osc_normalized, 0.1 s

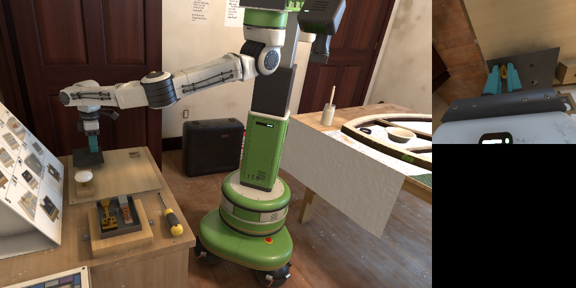R 562 -552 44, 0 0 -100, 70 71 0, 18. Base. Camera 1368 221 592, -85 -29 -43, -36 93 8

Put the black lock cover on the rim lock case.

[0.066, 0.089, 0.090, 0.000, 0.000, 0.000, 1.00, 0.000, 0.000, 0.000]
